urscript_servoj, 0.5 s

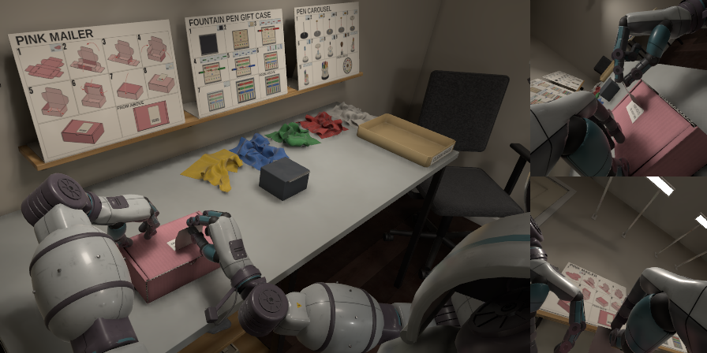R joints 37 11 -50 104 -88 -62 98, 708 48 149, 96 -5 -28, 26 -26 93, 0, tips 21 44 152, 26 62 154, 9 56 79. L joints 62 20 -16 78 77 -87 -81, 809 135 96, 25 -27 -93, 12 96 -24, 24, tips 21 -36 152, 30 -81 155, 6 -81 154. Torso joints 476. Base. Camera 109 525 763, 55 -65 -52, -72 -69 10
servoj([0.6390, 0.1864, -0.8715, 1.8209, -1.5293, -1.0862, 1.7154]) # right
rq_move(255) # right
set_thumb([0.021, 0.044, 0.152]) # right
set_index([0.026, 0.062, 0.154]) # right
set_middle([0.009, 0.056, 0.079]) # right
servoj([1.0820, 0.3576, -0.2792, 1.3650, 1.3363, -1.5270, -1.4146]) # left
rq_move(204) # left
set_thumb([0.021, -0.036, 0.152]) # left
set_index([0.030, -0.081, 0.155]) # left
set_middle([0.006, -0.081, 0.154]) # left
set_torso([0.476])
set_base([0.000, 0.000, 0.0000])

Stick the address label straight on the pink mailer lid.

servoj([0.6514, 0.1728, -0.8606, 1.8373, -1.5079, -1.0757, 1.6763]) # right
set_thumb([0.024, 0.049, 0.151]) # right
set_index([0.026, 0.057, 0.153]) # right
set_middle([0.009, 0.056, 0.082]) # right
servoj([1.0809, 0.3564, -0.2804, 1.3599, 1.3360, -1.5259, -1.4189]) # left
rq_move(200) # left
set_thumb([0.022, -0.034, 0.154]) # left
set_middle([0.006, -0.080, 0.154]) # left
